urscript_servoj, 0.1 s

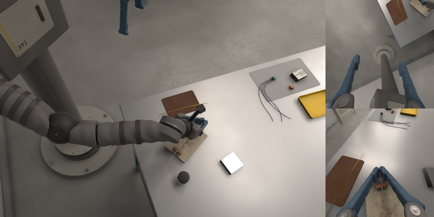R joints 62 -3 -53 43 -125 61 -67, 729 144 29, 30 67 -68, 95 -29 14, 0. L joints 135 55 -106 128 -94 114 -138, 350 225 310, 0 0 -100, 18 -98 0, 124. Camera 748 -335 926, -18 44 -88, 86 50 7
servoj([1.0772, -0.0486, -0.9177, 0.7536, -2.1844, 1.0701, -1.1711]) # right
rq_move(254) # right
servoj([2.3631, 0.9684, -1.8444, 2.2276, -1.6419, 1.9826, -2.4060]) # left
rq_move(0) # left

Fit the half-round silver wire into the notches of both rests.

servoj([1.0754, -0.0504, -0.9168, 0.7485, -2.1823, 1.0667, -1.1752]) # right
rq_move(255) # right
